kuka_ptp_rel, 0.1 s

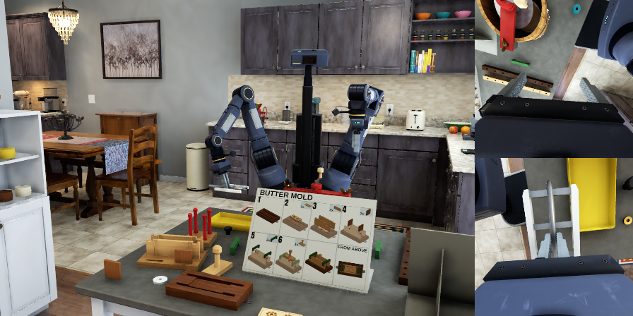R joints -10 -1 -47 123 -1 54 -117, 279 -344 144, 5 30 -95, 98 -18 -1, 11. L joints -6 6 7 82 -20 96 -74, 400 249 379, 0 0 -100, -100 -7 0, 110. Torso joints 481. Base. Camera 2261 247 669, -95 -26 -18, -26 97 0

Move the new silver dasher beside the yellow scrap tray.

R: PTP_REL {A1 4.35, A2 5.57, A3 1.09, A4 0.99, A5 6.83, A6 -4.29, A7 -7.96}
R: GRIP(0.0)
